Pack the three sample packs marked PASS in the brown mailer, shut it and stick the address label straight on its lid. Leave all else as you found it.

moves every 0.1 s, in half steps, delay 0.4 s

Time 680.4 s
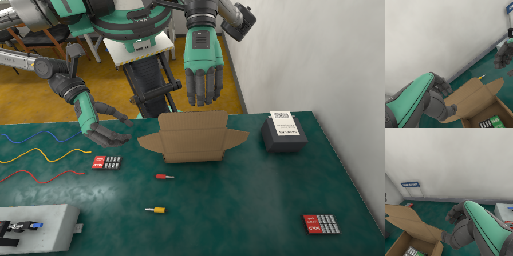C554 R460595320575567503504500400028t515526624i521568625m504568625r488569622l473571609e342558370 L505571326501599488497512599028t515476625i521432625m504432625r487431622l473429609e542572416

hold
hold
Le513480504
Le526462510
Le528454512
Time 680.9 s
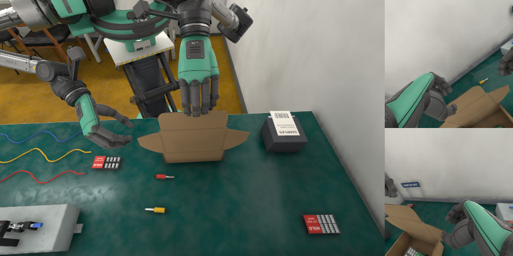C554 R460596320575566503504500400028t515526624i521568625m504568625r488569622l473571609e342558370 L503572321501599486495514599028t515475625i521432625m504431625r487431622l473429609e540571414

L500502502t500498500i500502500m500502500r500503500l500502500e524456513
L504518499t500494500i500505500m500505500r500506500l500505500e514486510
L506538499i500505500m500505500r500506500l500505500e505518509
L504550499t500495500i500505500m500505500r500506500l500505500
L504546499t500495500i500505500m500505500r500506500l500505500
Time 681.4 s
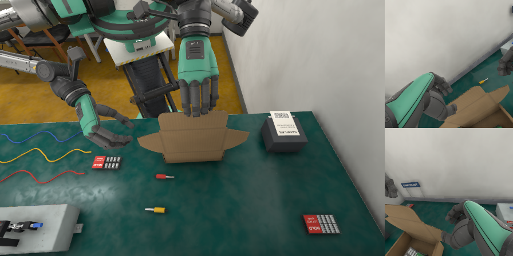C554 R460596320575566503504500400028t515526624i521568625m504568625r488569622l473571609e342558370 L503572321501599486495514599028t515475625i521432625m504431625r487431622l473429609e544565415

L502532500t500495500i500505500m500505500r500506500l500505500
Lt500495500i500506500m500506500r500506500l500505500
Lt500495500i500506500m500506500r500506500l500505500
Lt500495500i500506500m500506500r500505499l500505500
L499500506490500499500t500495500i500506500m500505500l500505500
